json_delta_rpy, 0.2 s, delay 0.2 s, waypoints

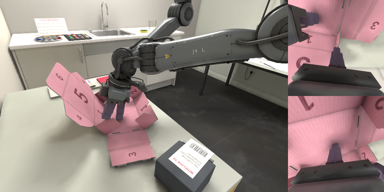R 350 -1 17, 19 32 -93, -5 95 31, 0. L 399 86 97, 36 1 -93, -5 100 0, 0. Base. Camera 379 541 441, -21 -83 -51, -98 22 4

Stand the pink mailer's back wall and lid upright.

{"right": {"position": {"x": -2.8, "y": 0.0, "z": -6.5}, "rotation": {"roll": -0.2, "pitch": -0.2, "yaw": -0.2}}, "left": {"position": {"x": -25.9, "y": -0.3, "z": -17.1}, "rotation": {"roll": -0.1, "pitch": 0.9, "yaw": 0.9}}, "base": {"forward": -0.1, "left": 0.2, "turn_left": 0.0}}
